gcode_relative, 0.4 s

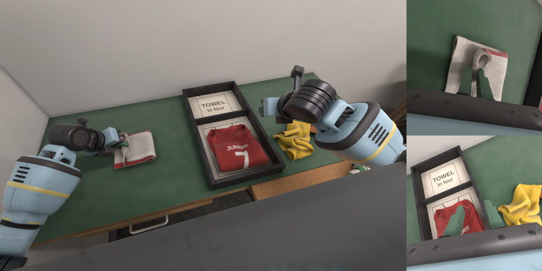R 492 -335 979, 65 -11 -75, -18 -98 -1, 40. L 586 163 836, 39 -37 -85, 1 -92 40, 11. Base. Head -15 52. Camera 130 -19 1398, 59 -16 -79, -26 -97 0

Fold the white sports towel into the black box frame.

T2 G91 G1 X0.1 Y4.3 Z3.1 A-0.4 B0.1 C0.0 S25.6
